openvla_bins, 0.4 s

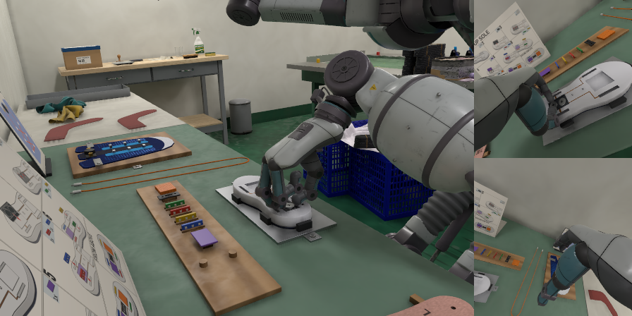R -102 -381 878, 7 95 31, -97 14 -21, 119, tips 21 -14 152, 30 130 154, 6 130 155. L 97 91 717, 3 95 30, 90 -16 41, 4, tips 24 -40 133, 27 -73 136, 9 -56 81. Camera 351, -7 -95 -32

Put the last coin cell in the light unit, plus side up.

128 128 128 128 128 128 255 128 128 128 128 128 128 128 128 128 128 128 128 128 128 128 10 128 132 129 128 124 129 128 128 128
